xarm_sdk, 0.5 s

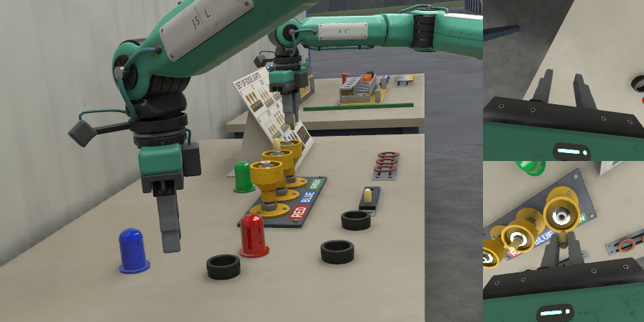R 618 -410 182, -1 1 -100, -32 -95 0, 14. L 604 405 181, 0 1 -100, 36 -93 -1, 34. Base. Camera 297 1076 442, 29 -93 -23, -96 -28 -8
right.set_servo_cartesian([617.8, -409.6, 181.6, -179.9, 0.6, -18.4])
right.set_gripper_position(110)
left.set_servo_cartesian([603.5, 405.3, 181.2, -179.7, -0.1, 21.0])
left.set_gripper_position(264)
base.move(0.0, 0.0, 0.0)

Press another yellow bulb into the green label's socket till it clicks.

right.set_servo_cartesian([635.1, -415.2, 160.6, -180.0, 0.1, -18.5])
right.set_gripper_position(58)
left.set_servo_cartesian([603.3, 405.2, 181.4, -179.7, 0.0, 21.0])
base.move(0.1, 0.0, 0.0)
